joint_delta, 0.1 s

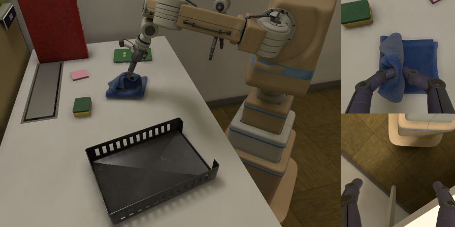R joints 99 20 -96 115 -84 3 94, 335 -154 73, 0 0 -100, 0 100 0, 126, tips 0 -74 146, 0 74 147. L joints 105 21 -113 75 -71 -11 -95, 566 287 94, 38 22 -90, 50 -86 1, 4, tips 0 12 144, 0 -8 143. Torso joints 402. Camera -76 1031 672, 39 -67 -64, -86 -50 0

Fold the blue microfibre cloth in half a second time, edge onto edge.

Ri500500500 L495492499489503501499496t500479489i500527484
